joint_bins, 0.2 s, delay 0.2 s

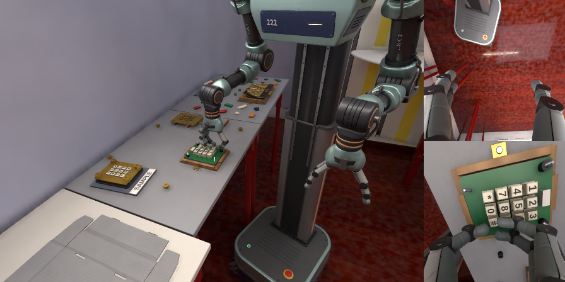R joints -32 2 116 1 -84 81, 236 -245 39, 0 0 -100, 18 -98 0, 9, tips 0 -17 131, 12 12 131, -12 7 130. L joints -28 5 128 4 -99 -75, 262 250 115, 0 0 -100, -21 98 0, 126, tips 0 75 145, 12 -74 147, -12 -74 147. Torso joints 924. Base. Camera 861 383 621, -59 -61 -53, -69 72 -6

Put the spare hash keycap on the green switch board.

127 128 135 128 122 128 56 128 128 127 128 128 128 128 129 128 128 128 128 128 128 128 255 128 128 128 128 128 128 128 128 128 128 128 128 128
